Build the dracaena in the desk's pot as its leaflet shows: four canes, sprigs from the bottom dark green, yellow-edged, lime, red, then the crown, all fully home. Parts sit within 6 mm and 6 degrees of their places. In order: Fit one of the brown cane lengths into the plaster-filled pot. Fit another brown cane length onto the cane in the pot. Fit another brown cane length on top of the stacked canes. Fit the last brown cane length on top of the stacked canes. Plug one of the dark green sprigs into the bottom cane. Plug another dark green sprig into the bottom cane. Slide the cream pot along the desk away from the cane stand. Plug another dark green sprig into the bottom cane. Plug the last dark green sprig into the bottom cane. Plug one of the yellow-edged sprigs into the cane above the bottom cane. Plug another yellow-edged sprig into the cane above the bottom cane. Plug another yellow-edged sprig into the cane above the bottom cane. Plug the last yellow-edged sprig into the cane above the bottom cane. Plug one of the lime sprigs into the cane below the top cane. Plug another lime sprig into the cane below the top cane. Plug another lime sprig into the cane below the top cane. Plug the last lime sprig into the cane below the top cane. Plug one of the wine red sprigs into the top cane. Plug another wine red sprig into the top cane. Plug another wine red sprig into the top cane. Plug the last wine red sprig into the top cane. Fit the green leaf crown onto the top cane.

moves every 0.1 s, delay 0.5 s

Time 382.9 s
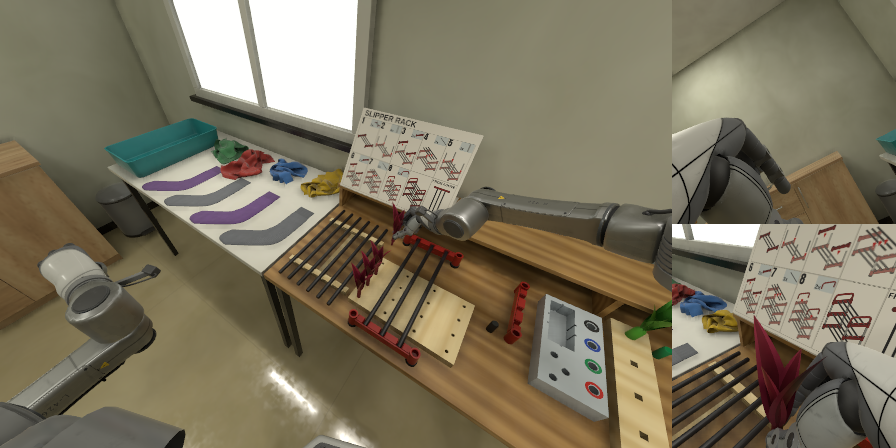C543 R545636390446584507519504598000t517540634i517561635m507548568r489546561e618558300 L358612341445568548563572470014t515471634i517428635m507453580r489456571e362608231

R506447492498505512500t501511497e513483484
R506447491497505511500t501511497e511486486
R506448490497504510500t501510497e511488485
R508446491498504510500t501510497e510486485
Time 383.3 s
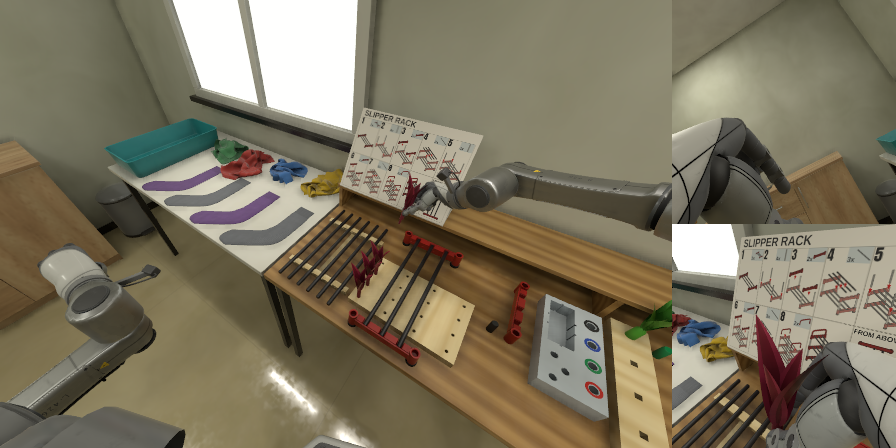C543 R549613391436576509527512595000t517540634i518561635m507549568r489547560e624549294 L358612341445568548563572470014t515471634i517428635m507453580r489456571e362608231

R508449490498504509500t501510497e509486485
R508448490498503508500t501510497e507486487
R507451490498502507500t501510497e506485487
R507458491499502506500t501510497
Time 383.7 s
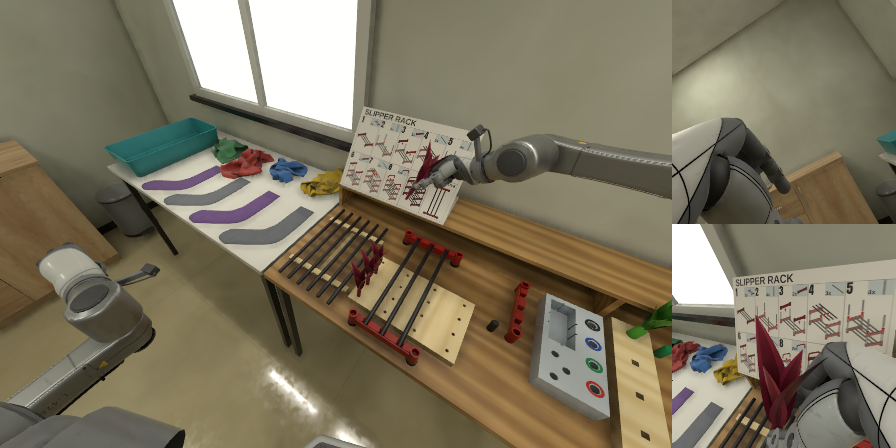C543 R551589388425565512533520592000t517540634i518561635m507549568r489547560e630540287 L358612341445568548563572470014t515471634i517428635m507453580r489456571e362607231

R506466493499502504500t501510497
R504475494499501503500t501510497
R503482496500500502500t501510497
R501491497t501510497
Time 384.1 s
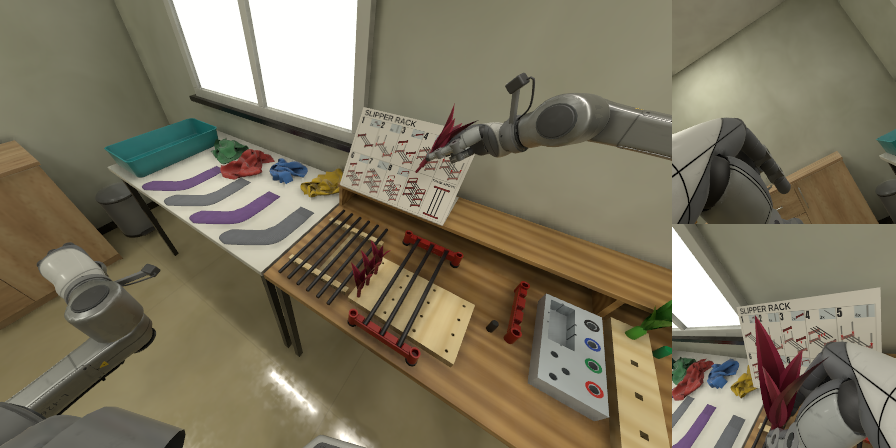C543 R553567384418555515535528590000t517540634i518561635m507549568r489547560e634533281 L358612341445568548563572470014t515471634i517428635m507453580r489456571e362607231

Rt501510497
Rt501510497
Rt501510497
Rt501510497
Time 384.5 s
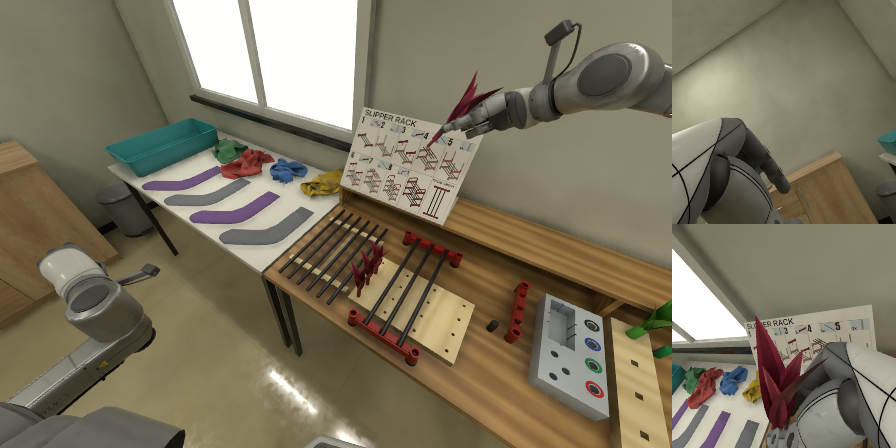C543 R556551382415550517536531588000t517540634i518561635m507549568r489547560e635527277 L358612341445568548563572470014t515471634i517428635m507453580r489456571e362607231

Rt501510497 B499497499
Rt501510497 B498492498
R502499498t501510497 B496486496
Rt501510497 B494481494
Rt501510497 B492476492
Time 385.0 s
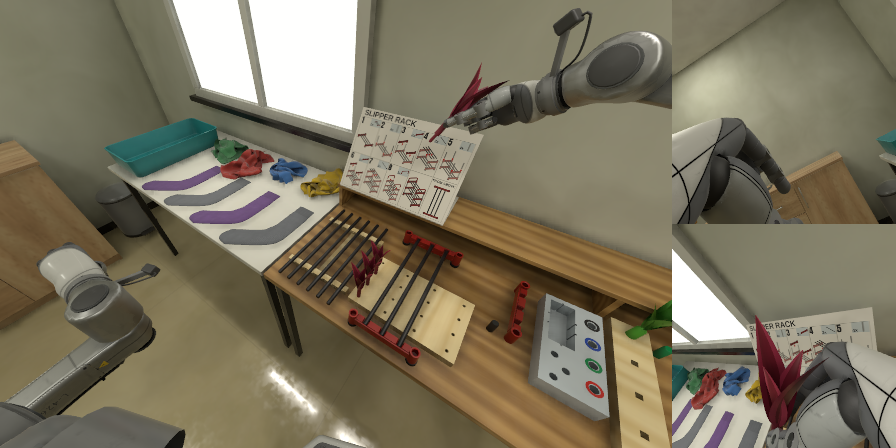C543 R556549381414549517535532588000t517540634i518561635m507549568r489547560e636527276 L358612341445568548563572470014t515471634i517428635m507453580r489456571e362607231

Rt501510497 B490470491
Rt501510497 B488465489
Rt501510497 B487460487
Rt501510497 B486456486
